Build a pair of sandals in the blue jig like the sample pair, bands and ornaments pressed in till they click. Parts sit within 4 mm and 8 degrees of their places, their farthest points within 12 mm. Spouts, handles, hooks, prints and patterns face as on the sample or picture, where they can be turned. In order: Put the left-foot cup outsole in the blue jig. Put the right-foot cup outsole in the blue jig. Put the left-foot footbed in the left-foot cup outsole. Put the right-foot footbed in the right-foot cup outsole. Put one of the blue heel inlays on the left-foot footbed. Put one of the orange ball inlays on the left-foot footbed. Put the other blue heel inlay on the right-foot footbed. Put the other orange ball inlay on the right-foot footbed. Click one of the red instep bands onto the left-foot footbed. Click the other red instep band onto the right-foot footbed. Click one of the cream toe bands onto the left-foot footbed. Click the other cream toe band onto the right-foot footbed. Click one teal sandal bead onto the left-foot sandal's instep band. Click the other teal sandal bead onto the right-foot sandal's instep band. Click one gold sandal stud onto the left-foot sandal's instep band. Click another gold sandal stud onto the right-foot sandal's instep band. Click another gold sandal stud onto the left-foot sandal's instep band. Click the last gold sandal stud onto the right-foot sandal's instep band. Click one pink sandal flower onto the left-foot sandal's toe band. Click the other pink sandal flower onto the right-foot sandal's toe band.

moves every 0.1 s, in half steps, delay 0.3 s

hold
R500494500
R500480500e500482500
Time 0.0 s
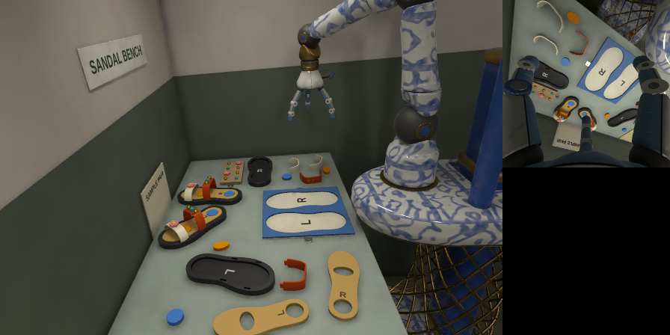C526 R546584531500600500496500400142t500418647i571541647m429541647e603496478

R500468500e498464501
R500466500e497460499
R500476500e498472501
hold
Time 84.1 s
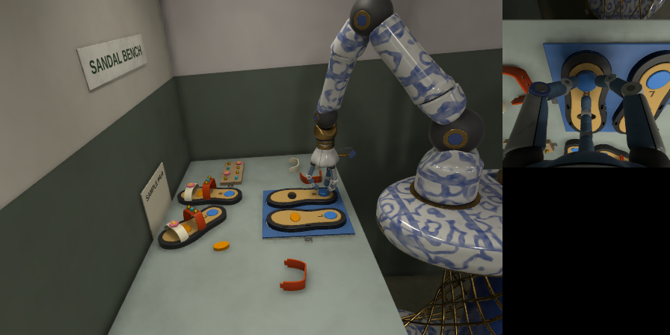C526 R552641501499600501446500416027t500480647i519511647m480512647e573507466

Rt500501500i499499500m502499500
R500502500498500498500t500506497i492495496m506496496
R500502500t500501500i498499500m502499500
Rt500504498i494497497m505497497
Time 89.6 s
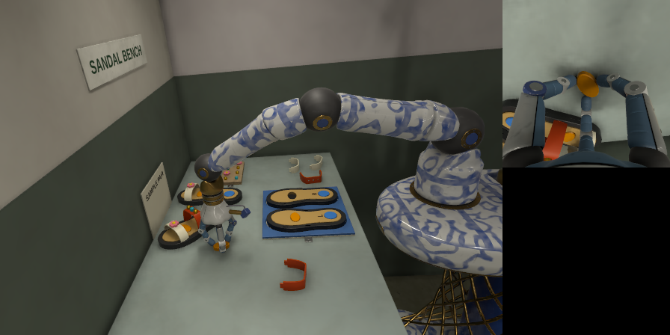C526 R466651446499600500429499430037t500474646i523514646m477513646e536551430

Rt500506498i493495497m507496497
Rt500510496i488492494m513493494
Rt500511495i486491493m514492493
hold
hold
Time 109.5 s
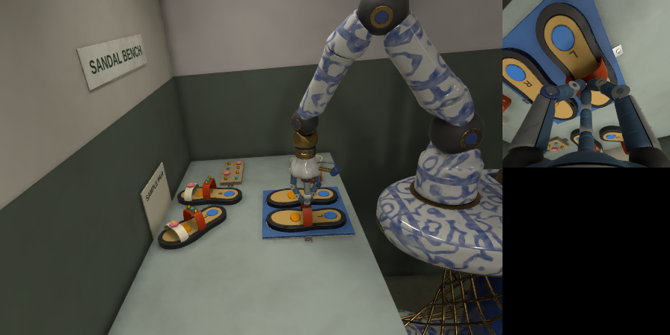C526 R532633467499600499411499454004t500490646i509505646m491505646e569504437

Rt500501500i497498499m503498499
Rt500507497i490494495m510494495
Rt500512493i483490489m517490489
R498518498t500509495i487492491m514491491
R502496498t500503499i495496497m507495497
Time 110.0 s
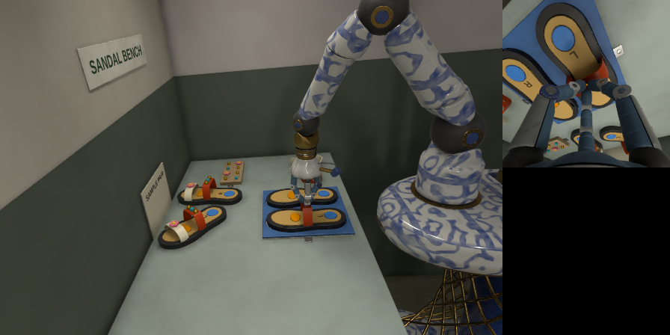C526 R532633467499600500411499454005t500491645i509506646m491506646e568504437

R508478513502510500500t500491503i507503502m494502502
R516464540508530501500t500486503i512507503m488506503
R523470563514546500500
R529490577518556500500
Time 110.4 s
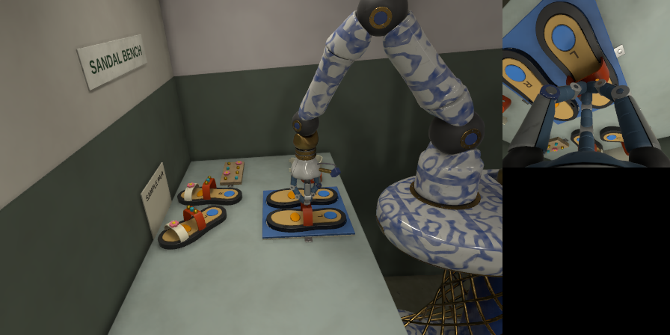C526 R532633467499600499411499454000t500493644i506504644m494504644e569504437

R530504585520562501500
R532510588523564505500t500499500e464526491
R532510588523562507500
R532510586523562509500
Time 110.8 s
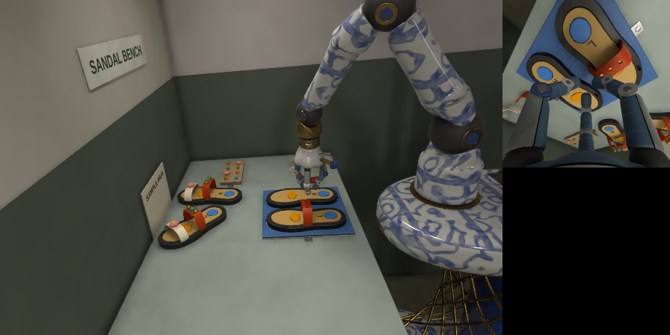C526 R536628478499600507403501477022t500481647i516509646m484509647e571503435

R532510586524562511500
R532512586524560513500
R532512586525558517500
R532512588527558519500
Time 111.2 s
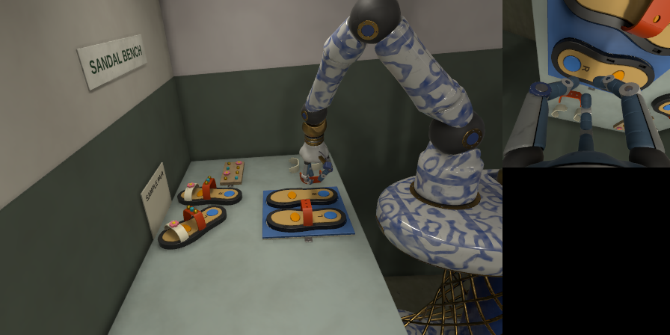C526 R543630497502598522403497524025t500479647i518510647m482510647e563508435

R532512586527558521500
R530516587525556523500
R528522575523548521500
R522532556519536518500
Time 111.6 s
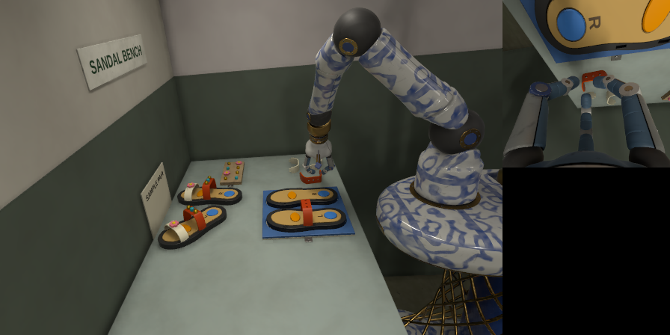C526 R551633519506592538428477566026t500479647i518510647m482510647e556515441

R513528533512522513500
R504514514
hold
hold
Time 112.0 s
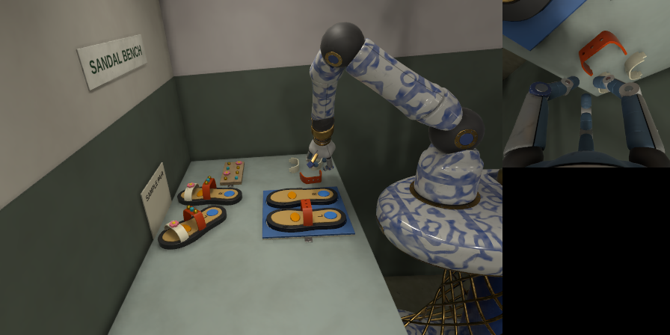C526 R557638535508586550460457581026t500479647i518511647m482510647e552521452

hold
R498510502
R498522502502500500500
R500530502
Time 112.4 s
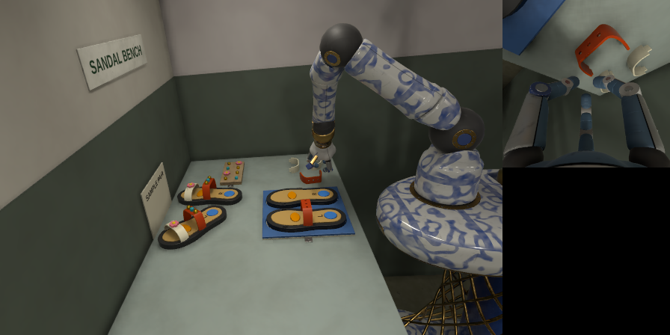C526 R557639537508585551465454582026t500479647i518510647m482510647e553521455

R500532500
R500532498
R500530498t500502500i498499500m502499500
R500522500t500505498i494497497m506497497
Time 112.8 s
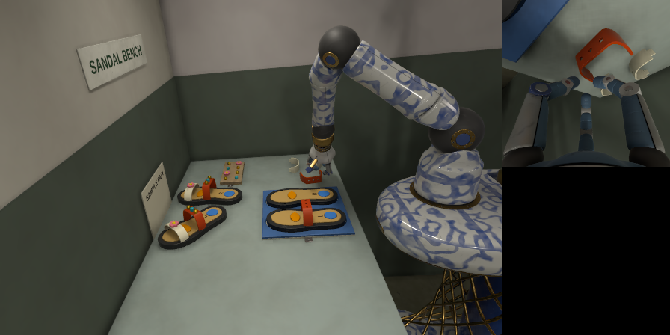C526 R557643537508585552465453581026t500479647i518511647m482510647e552523459

R500512502t500502500i499499500m502499500
hold
hold
R500500500
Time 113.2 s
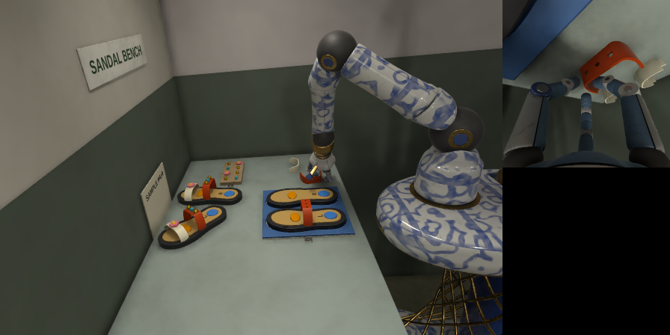C526 R557650537508585552465453581021t500481646i516510646m484509646e553526464

Rt500505500i496498500m505497500
hold
Rt500505500i496497500m505497500
Rt500505500i496497500m505497500
Rt500505500i496497500m505497500
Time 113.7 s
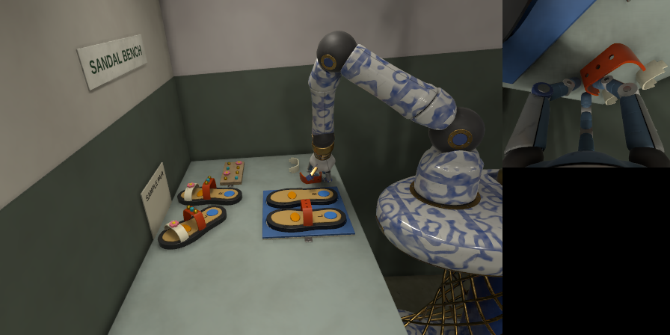C526 R557650537508585552465453581019t500482647i516509647m485509647e553526465

Rt500505500i495498500m505497500
Ri499500500m506497499
Rt500505497i492495495m508495495
Rt500511493i484490489m515491489
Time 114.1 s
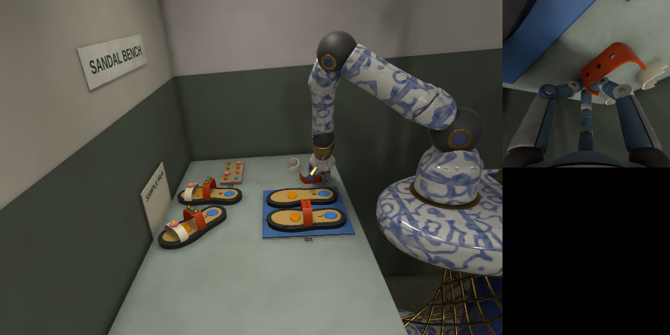C526 R557650537508585552465453581007t500489647i511506647m491505647e553526465

Rt500515490i478487484m520489484
Rm519491486
Ri480489486
Rt500513492m518492487
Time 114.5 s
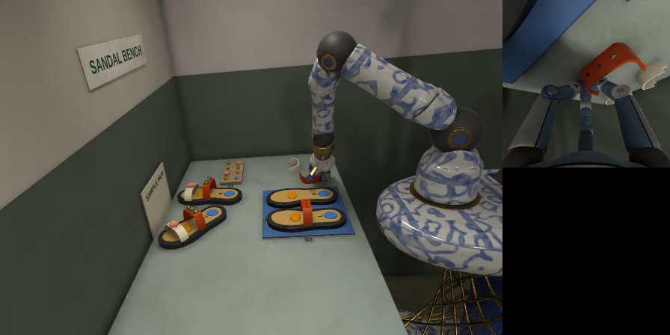C526 R557650537508585552465453581001t500492646i510505646m494503646e553526465

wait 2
R500494500
R500484500
R500458500500498498500
R497434496497496492500
R490418485491488481500e452526367
